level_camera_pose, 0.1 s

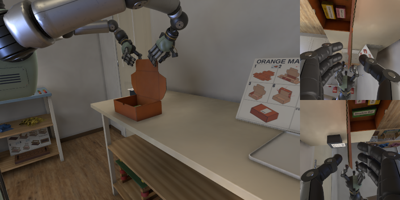R 34 40 980, -43 71 56, -81 -2 -59, 30, tips 0 -25 145, 23 23 147, 0 23 147, -23 23 146. L -89 40 1148, 40 71 -58, 81 2 59, 32, tips 0 27 145, 23 -22 146, 0 -23 146, -23 -22 147. Base. Camera 326, -2 24 97, 100 7 0
R509510495457571556419498441030t500500500i500500500m500500500r500500500 L478510537540571442581502559032t500500500i500500500m500500500r500500500 B500500500

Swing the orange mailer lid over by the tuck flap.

R507512497457571556419498441030 L479512535541571442580502559015t500485495i500508498m500509498r500508498
